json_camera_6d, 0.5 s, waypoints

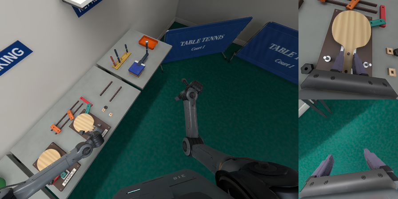R 269 -32 838, -13 23 97, 81 -53 23, 94. L -439 245 789, -55 -3 83, 51 -80 31, 29. Base. Camera 865, 0 -36 -93
{"right": {"position": [0.269, -0.032, 0.838], "rotation": [-0.568, -0.815, 0.116, 0.813, -0.533, 0.233], "gripper": 0.094}, "left": {"position": [-0.439, 0.245, 0.789], "rotation": [-0.658, -0.598, -0.457, 0.510, -0.801, 0.314], "gripper": 0.029}, "base": [0.000, 0.000, 0.000]}

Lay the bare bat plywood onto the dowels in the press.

{"right": {"position": [0.271, -0.031, 0.838], "rotation": [-0.568, -0.815, 0.118, 0.813, -0.534, 0.232], "gripper": 0.094}, "left": {"position": [-0.437, 0.246, 0.789], "rotation": [-0.666, -0.603, -0.439, 0.518, -0.797, 0.311], "gripper": 0.041}, "base": [0.000, 0.000, 0.000]}
